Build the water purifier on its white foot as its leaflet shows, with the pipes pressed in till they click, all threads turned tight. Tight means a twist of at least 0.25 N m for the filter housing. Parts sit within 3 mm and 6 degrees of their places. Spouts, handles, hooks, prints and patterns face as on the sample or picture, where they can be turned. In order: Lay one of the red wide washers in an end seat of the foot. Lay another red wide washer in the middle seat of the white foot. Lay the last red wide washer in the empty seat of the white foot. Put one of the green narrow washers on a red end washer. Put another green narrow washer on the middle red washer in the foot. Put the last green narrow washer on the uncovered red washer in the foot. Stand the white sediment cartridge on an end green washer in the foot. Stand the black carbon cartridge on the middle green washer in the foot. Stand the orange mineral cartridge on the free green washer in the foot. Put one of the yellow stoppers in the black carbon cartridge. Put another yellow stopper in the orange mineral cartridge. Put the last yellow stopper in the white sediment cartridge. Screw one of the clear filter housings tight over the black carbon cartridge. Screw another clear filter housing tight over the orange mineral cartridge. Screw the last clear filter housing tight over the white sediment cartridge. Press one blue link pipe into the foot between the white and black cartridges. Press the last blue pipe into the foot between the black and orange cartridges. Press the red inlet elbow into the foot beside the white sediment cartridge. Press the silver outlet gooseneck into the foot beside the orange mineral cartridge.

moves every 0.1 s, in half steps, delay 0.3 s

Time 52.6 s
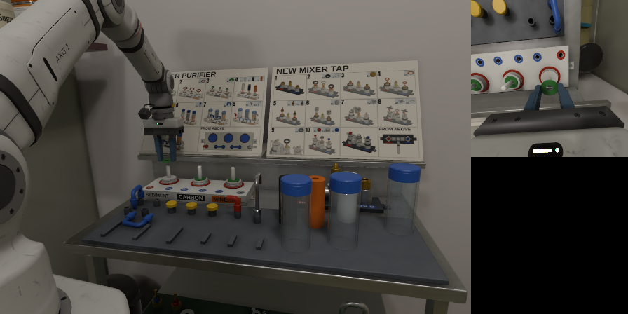C515 R446564483500600499403501525033e440466399

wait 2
R500500500
R500506500
R501512502
R501520502
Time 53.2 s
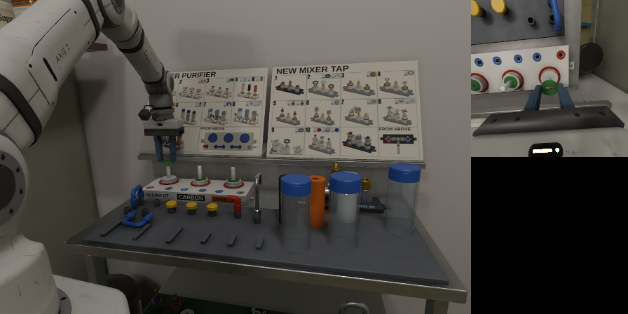C515 R446564483500600499403501526033e440467399

R502524499
R501532498
R500542500
R500542500
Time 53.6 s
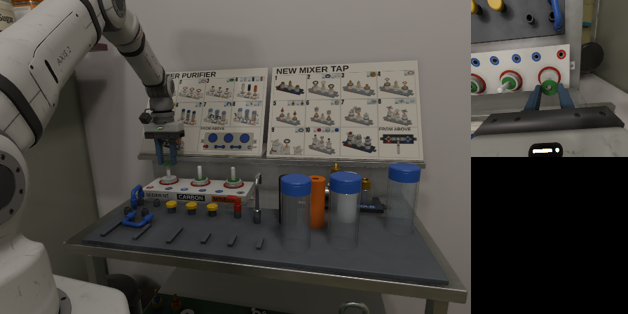C515 R446567483500600499403501526033e440468400

R500532500
R500518500
hold
hold
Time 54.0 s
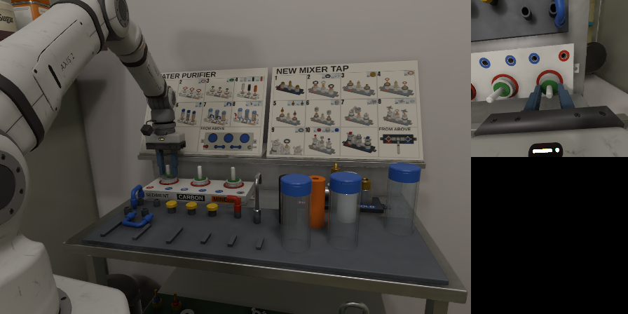C515 R446576483500600499403501525033e440471402

hold
R499500498500500500513
hold
hold
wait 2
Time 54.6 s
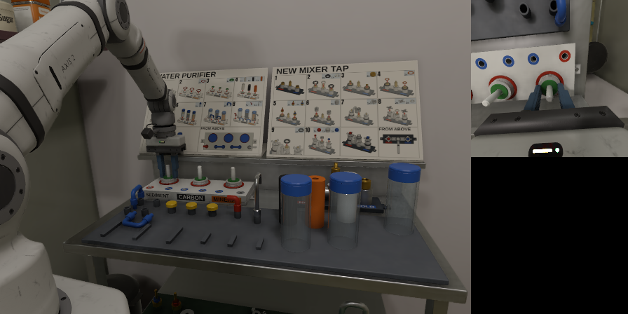C515 R446577483500600499403501526033e440473403

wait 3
R500488500
R500472500
R507450496
R520438489
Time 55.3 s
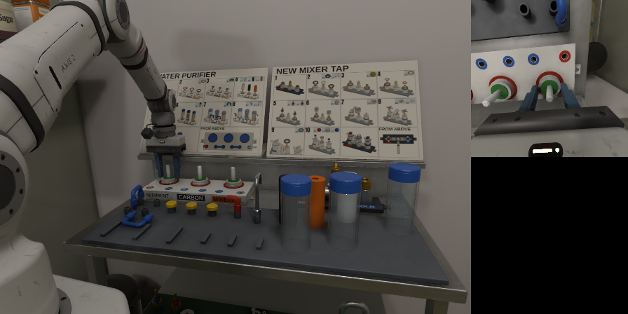C515 R446577483500600499403501525046e440472403

R541442475
R562452463500500500503
R583468453
R595482446
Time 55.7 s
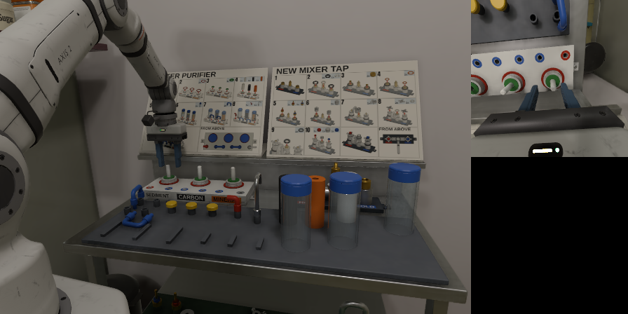C515 R450565480500600499403501526046e442465398

R602488442
R602488442
R602488440
R602490440500500500503
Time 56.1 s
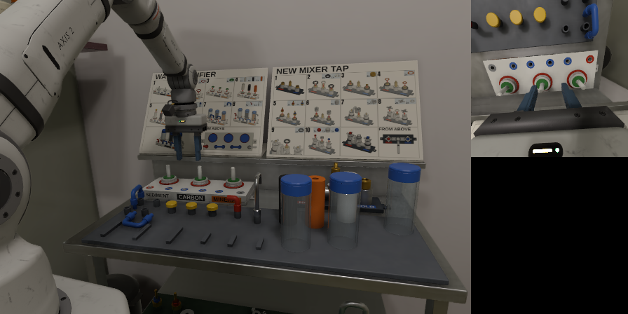C515 R467561471500600500403500525049e449459392

R602490440
R602488442
R602488442
R602488442
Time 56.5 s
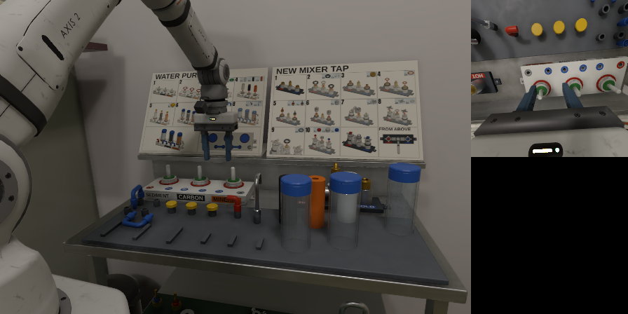C515 R489558458500600500403500525052e459453384

R602488440
R602488440499500498503
R602488440
R602490442500500500505
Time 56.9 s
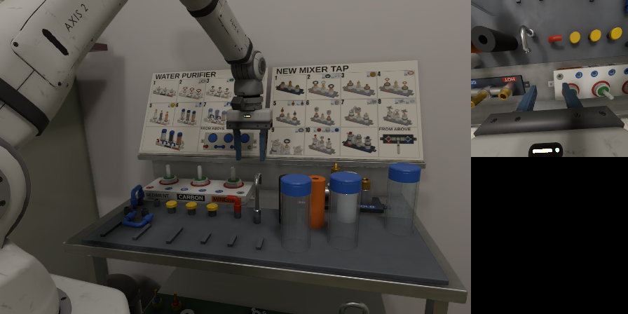C515 R511556445499600500403499525052e469451377

R602490442
R602488442
R600488440
R598490441
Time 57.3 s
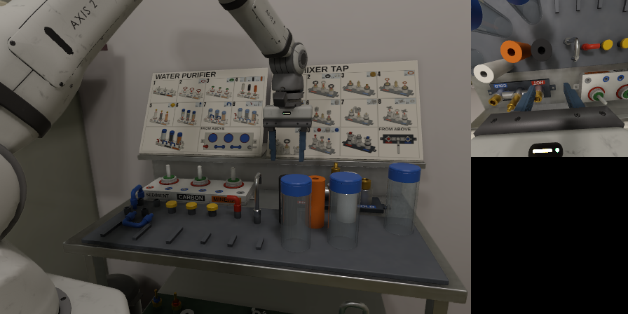C515 R533554433499600500403499525057e479452371

R584500451
R562508463
R534516481
R511518495
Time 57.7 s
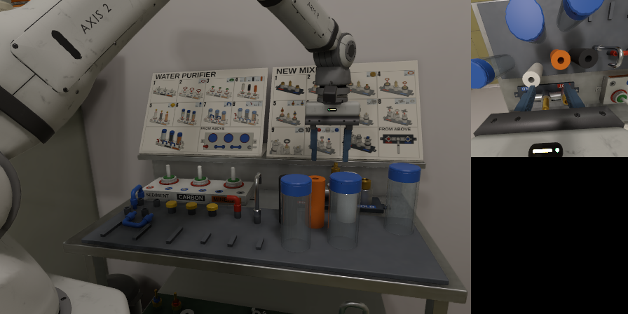C515 R554551421499600500403499525057e489455365

R500512500
R500504500
hold
hold
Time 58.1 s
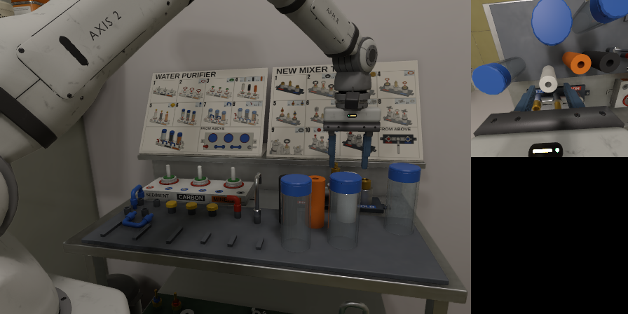C515 R560555417499600500403499525057e494459364

R498500501
hold
hold
hold
R502510499
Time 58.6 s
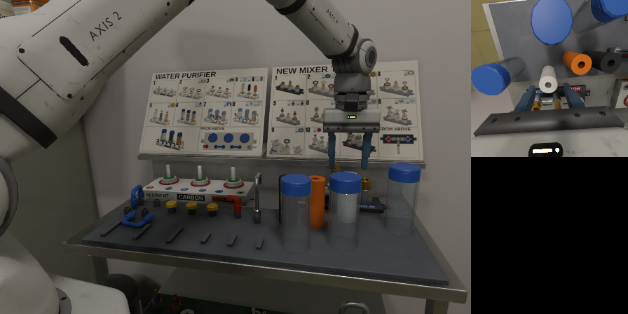C515 R560555417500600500403500525057e494459364

R502522499
R502536499
R502542499
R502538499
R500526500
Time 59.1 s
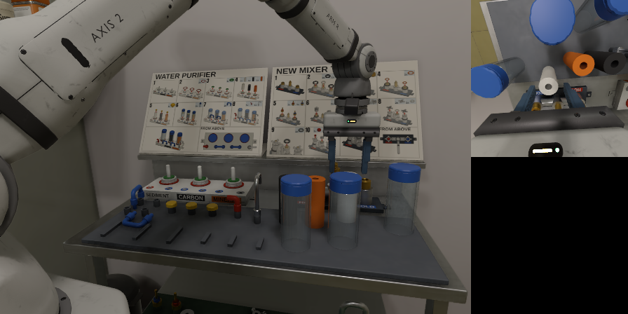C515 R561558417500600500403500525057e495460364

R500514500
R500504500
hold
R500498500499500498477
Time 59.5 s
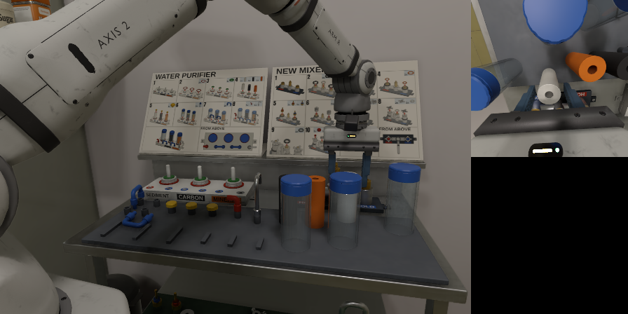C515 R561565417499600500403499525057e497463366

hold
R500500500500500500500
R500500500
hold
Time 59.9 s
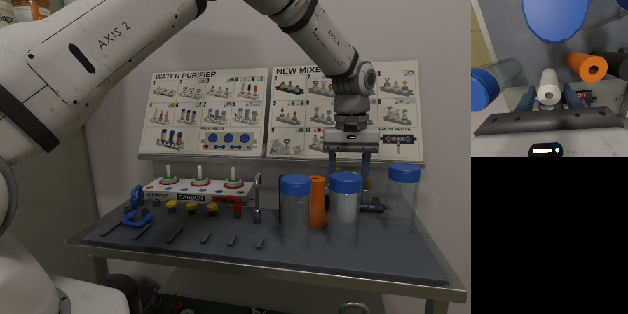C515 R561565417500600500403500525051e497463366

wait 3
R498486501
R494472502
R482456509
R465450518
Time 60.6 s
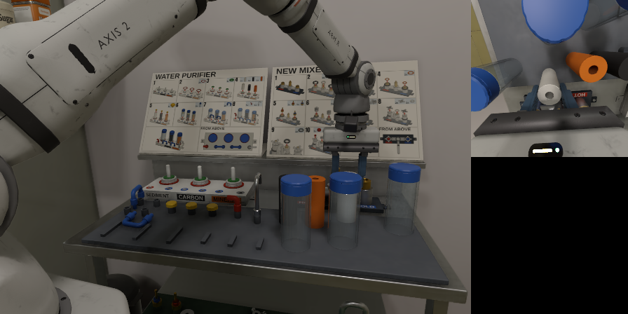C515 R561565417500600500403500525041e497463366

R439456535
R414472550
R401482557
R400484558
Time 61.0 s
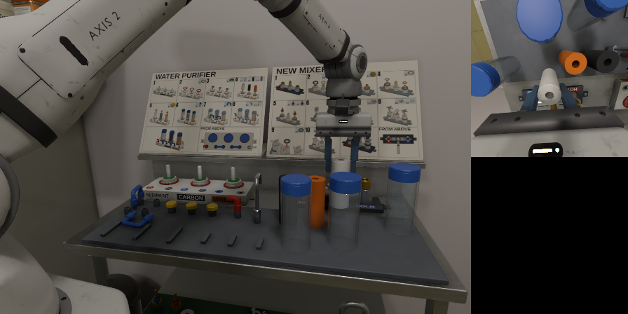C515 R556556420500600500403500525041e493459365

R400484558
R398486558
R398486558
R399486556
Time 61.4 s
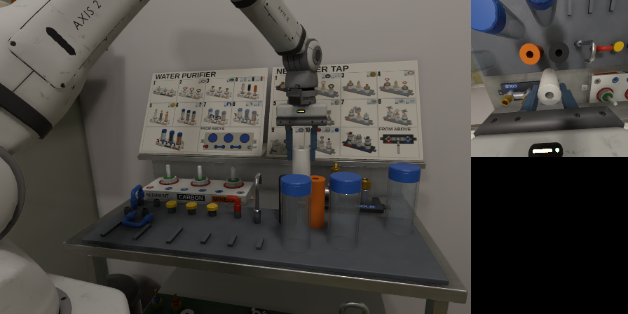C515 R535552432500600500403501525041e482452369

R399484556
R398484558
R398484558
R400486558
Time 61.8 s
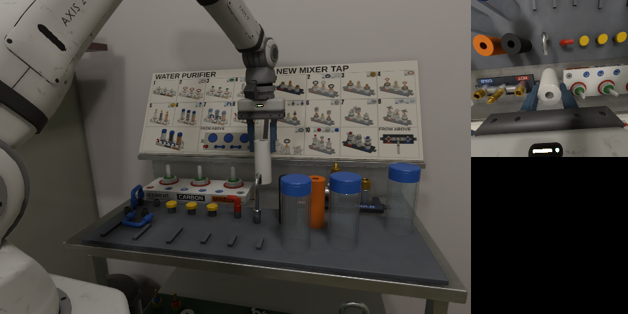C515 R513549444501600500403501525041e471449373

R400486558
R400484558
R400484558
R399484556
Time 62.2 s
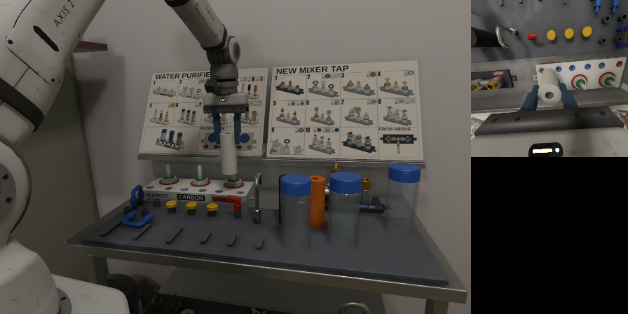C515 R491546457501600500403501525041e461449378

R399484556
R400486558
R401486557
R408488551501500502500
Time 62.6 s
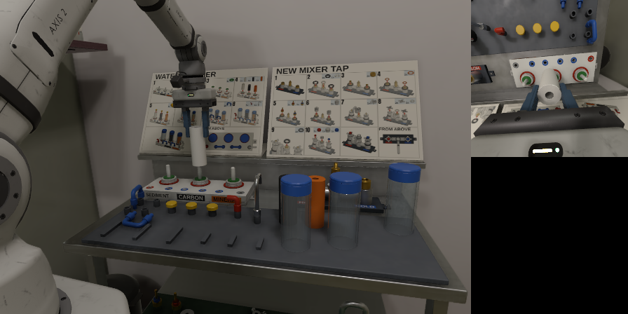C515 R469543469501600500403501525041e451451384

R431502537
R459516523
R482518511
R497512503
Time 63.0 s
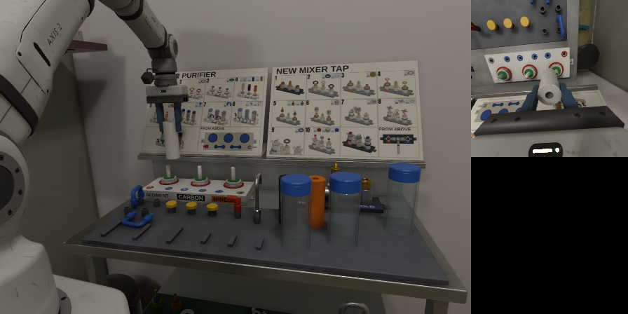C515 R449540480500600500403501525041e442456391

R499506498
R502502499
hold
hold
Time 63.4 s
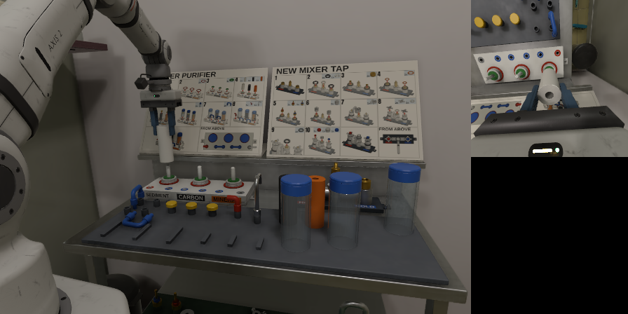C515 R446544483500600500403500525041e440459394

hold
R500508500
R500516500502500499500
R500522500
R500526500
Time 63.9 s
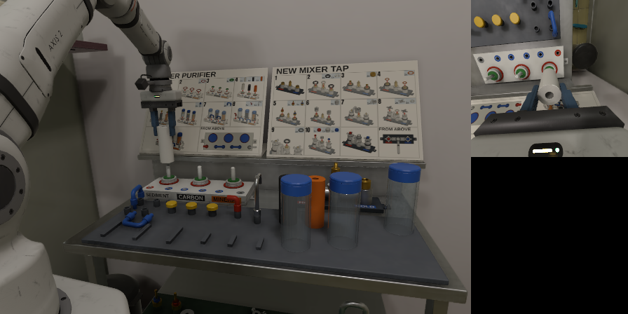C515 R446544483500600500403500525041e440460394

R500536500
R500542500
R500534500
R500522500
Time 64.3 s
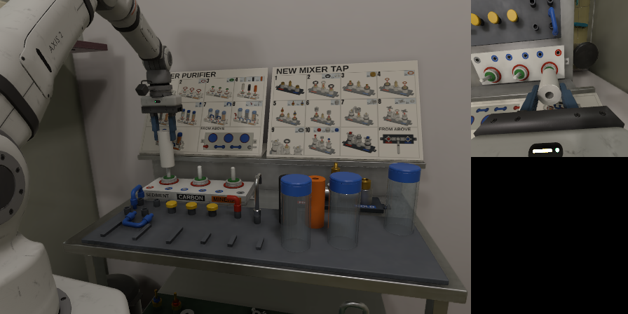C515 R446548483500600501403500525041e440460394

R499510498
R499504498
hold
hold
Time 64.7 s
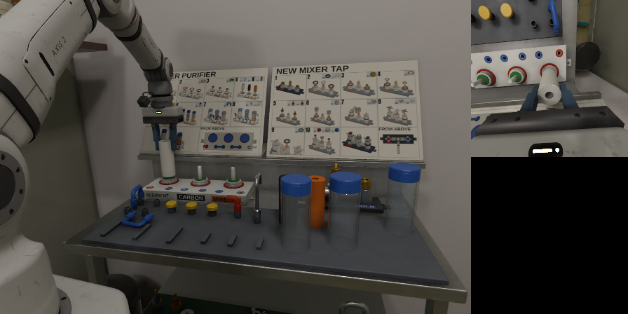C515 R446556483500600501403500525041e440463396

R500498500500500500513
hold
hold
R500500500
hold
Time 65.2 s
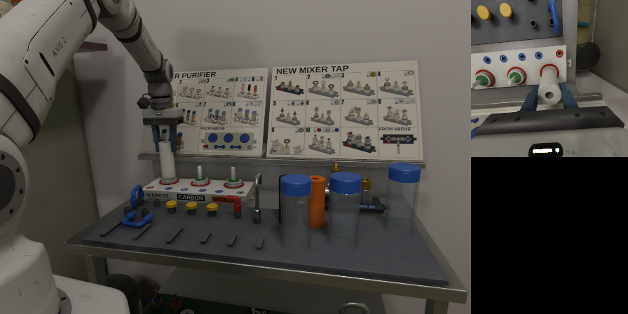C515 R446556483500600501403500525041e440463396

hold
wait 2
R500486500
R501472498
R507454494500502500500
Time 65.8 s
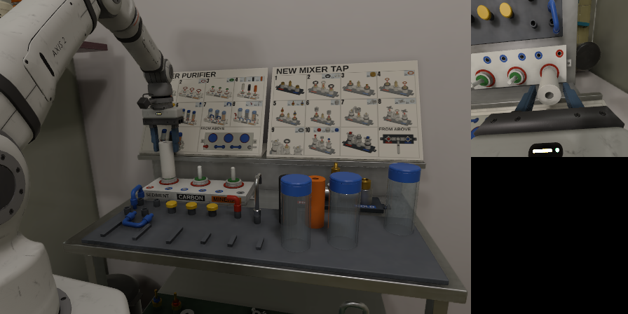C515 R446556483500600501403500525054e440463396

R517446485500504500500
R542460464500512500500
R568482443500518500500
R585496432498522501500
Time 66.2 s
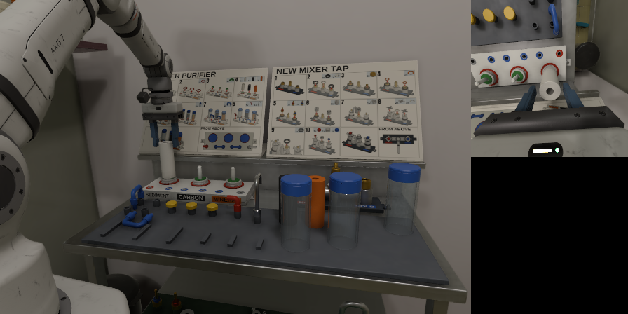C515 R447549482500600501404500526054e440459393

R591500428498524501500
R590502426500524500500
R590502424499524498503
R590502424499524498500
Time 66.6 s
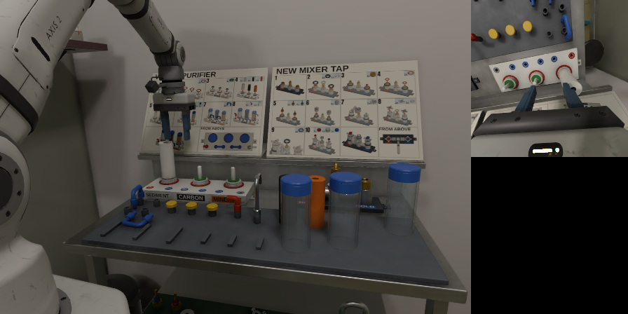C515 R459546472500600501407500537054e445452386

R590502426500526500500
R590502426498526501500
R590502426498524501500
R591502428499524498500
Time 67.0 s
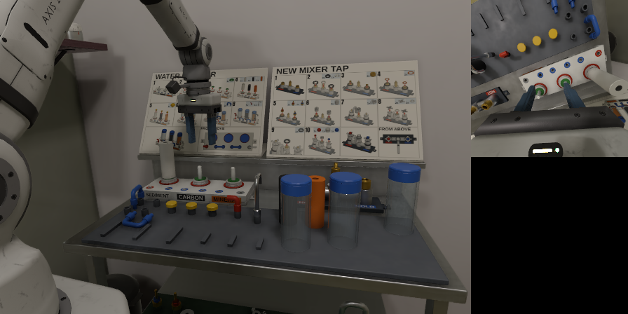C515 R478546456501600501415500553057e453445377

R590502426499524498500
R590502426500524500500
R590502426498524501500
R590502426498524501500
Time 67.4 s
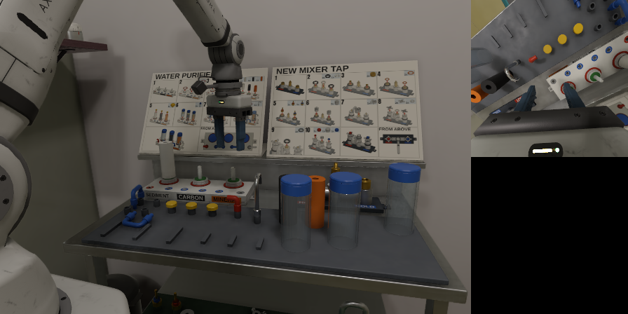C515 R498547440500600500427500568057e461442368

R583506430499522498500
R563522448499518498500
R541536466500512500500
R519536487
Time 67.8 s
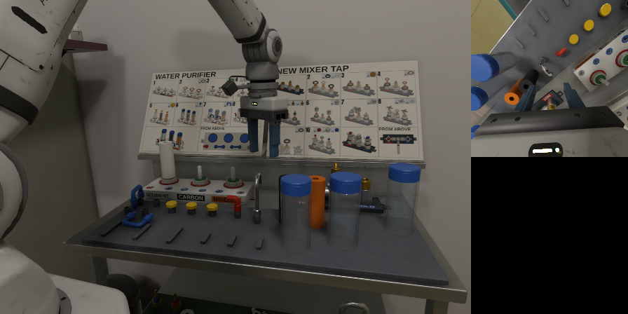C515 R517547424500600500440500580057e469441361

R507524494
R500512500
R498506501
hold
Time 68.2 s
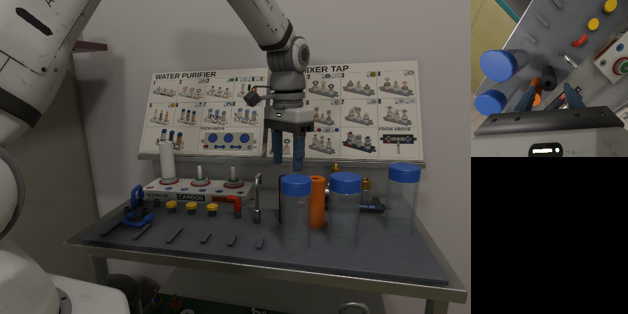C515 R527553416499600500448500585057e475443360

hold
hold
hold
R502510499
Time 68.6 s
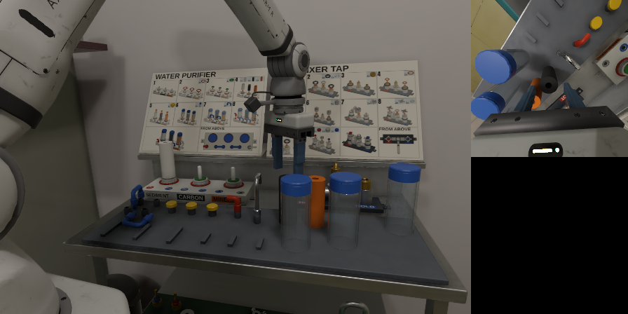C515 R527555416500600500448500585057e476443360

R502522499
R502534499
R499540498
R499536498
R500528500
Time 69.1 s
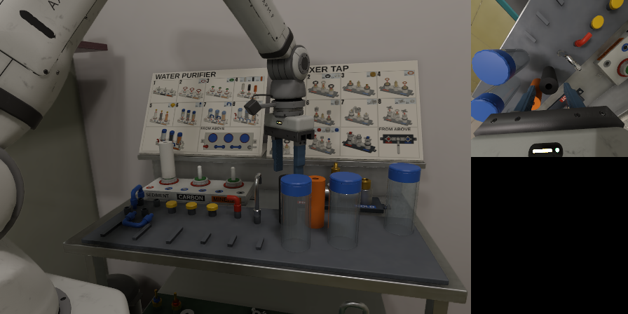C515 R527557416500600500448500585057e476444361

R500516500
hold
hold
R500498500500500500477
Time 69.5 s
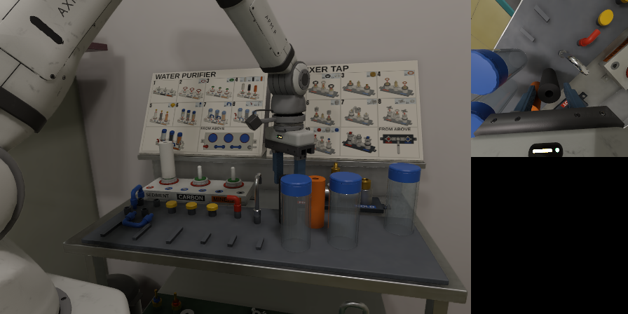C515 R527565416500600500448500585057e479447364

hold
hold
hold
hold
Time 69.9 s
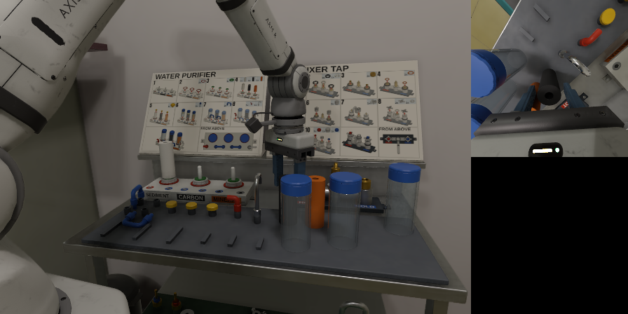C515 R527566416500600500448500585057e479447364

hold
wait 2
R500488500
R499472498
R499444498
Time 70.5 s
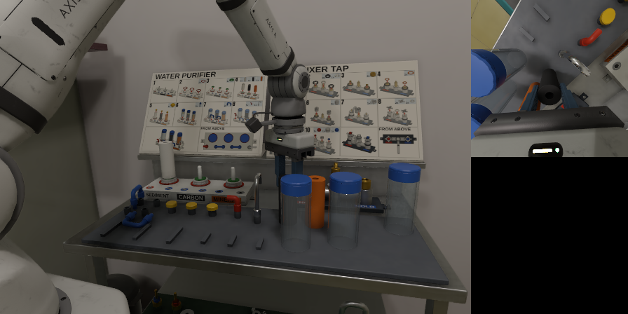C515 R527565416500600500448500585041e479447364

R500422500
R499406502
R493402506500498500500
R478408520498492501500
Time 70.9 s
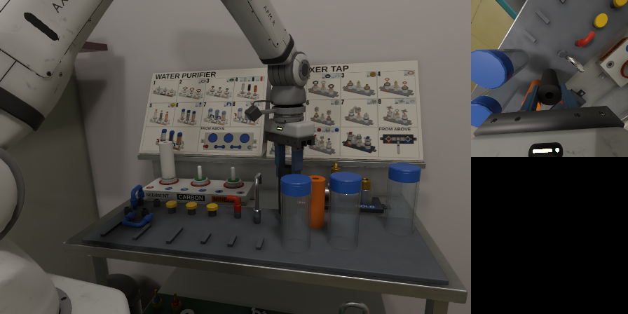C515 R527557416500600500448500585041e477445362

R463422539498486501500
R444450561500478500500
R429478575500472500500
R422498581500470500500
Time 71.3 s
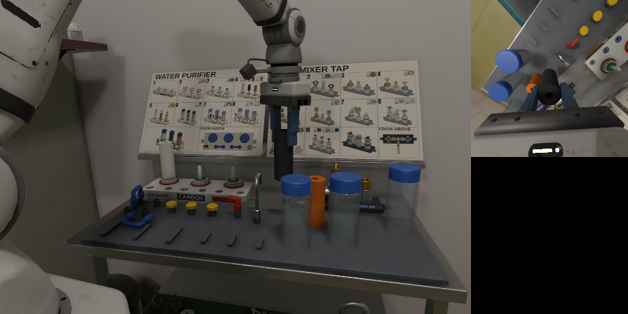C515 R523536421500600499443501582041e469438357

R423508583502470499500
R423512583502470501500
R423512583501470502500
R423512583500470500500
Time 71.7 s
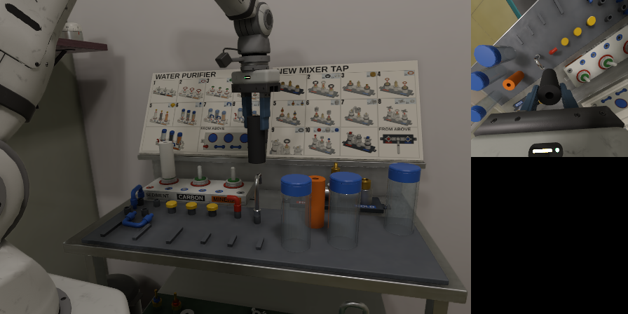C515 R509534435500600499429501570041e464439362

R421512583500470500500
R420510581500468500500
R422510581500470500500
R426510580502472501500
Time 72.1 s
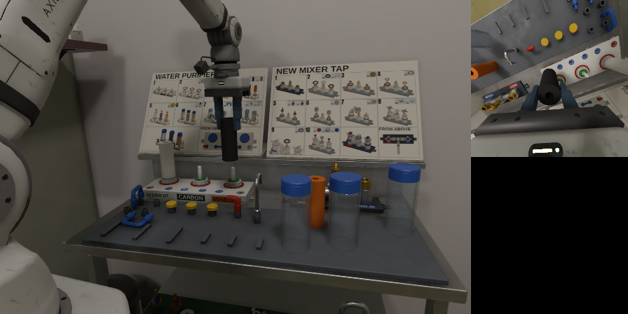C515 R493536453500600499415501553041e459444372

R432512572502474501500
R451520550502480499500
R472526528500488500500
R490520511
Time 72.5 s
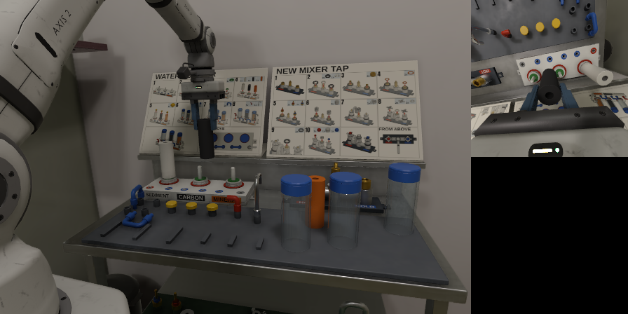C515 R476539470500600499406500533041e454451384

R499512502
hold
R499502498
hold
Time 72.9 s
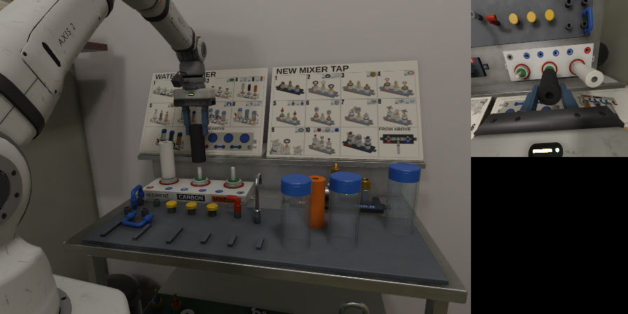C515 R471543476500600499403500525041e451457390

hold
hold
R500506500
R500514500
R500522500
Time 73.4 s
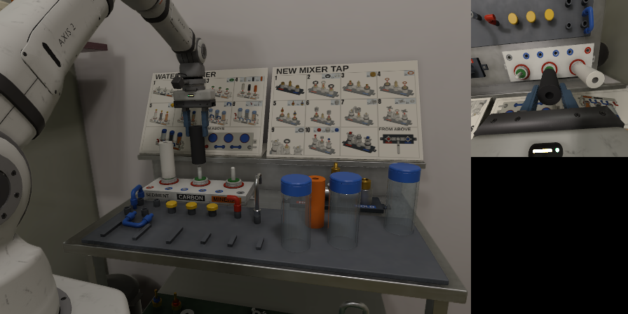C515 R471544476500600499403500525041e451457390

R500526500
R502534499
R502540499
R499536498
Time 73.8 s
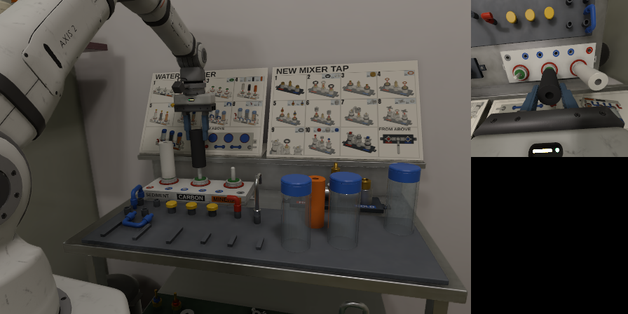C515 R471548476500600499403500525041e451458391

R499524498
hold
R500502500
hold
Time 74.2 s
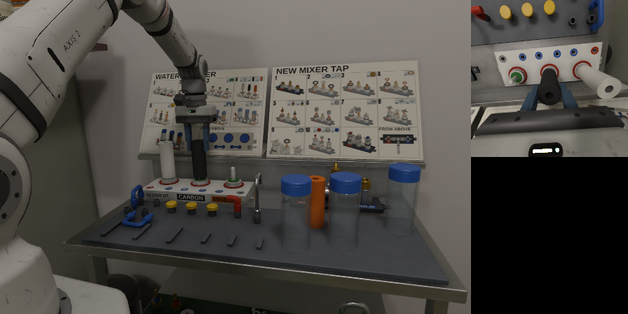C515 R471555476500600499403500525041e452460392

hold
hold
R500498500500500500513
hold
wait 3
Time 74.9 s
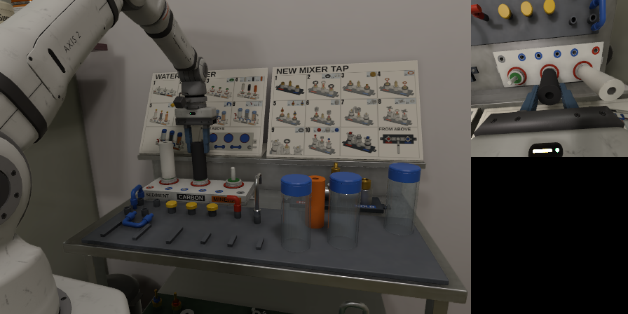C515 R471556476500600499403500525041e452461393

hold
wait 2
R499486498
R501472498
R506454492
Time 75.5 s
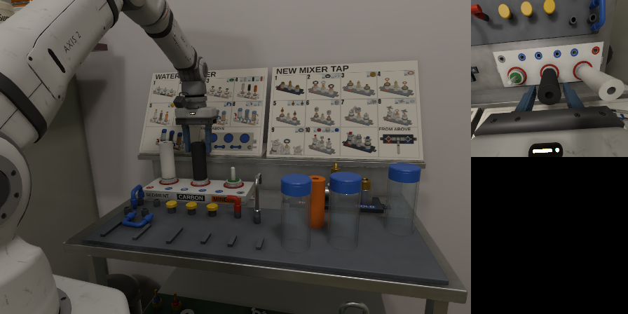C515 R471556476500600499403500525054e452461393

R516446483
R544460461
R568484438
R581498425
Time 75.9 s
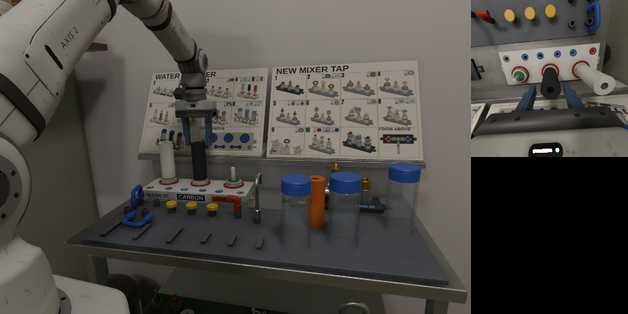C515 R472549475500600500403500525054e452459391

R585500422
R586502419
R588502419500500500503
R589502421
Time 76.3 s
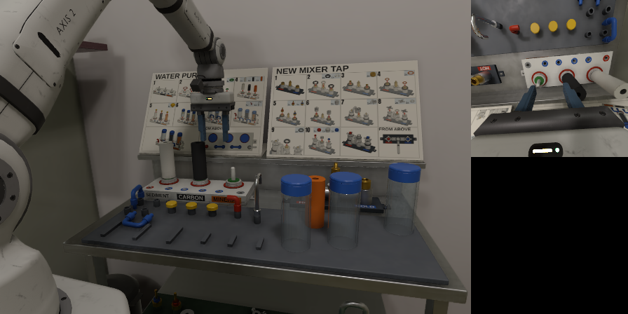C515 R486546462500600500403500525054e457452383

R589502421
R589504421
R589502421
R586502419
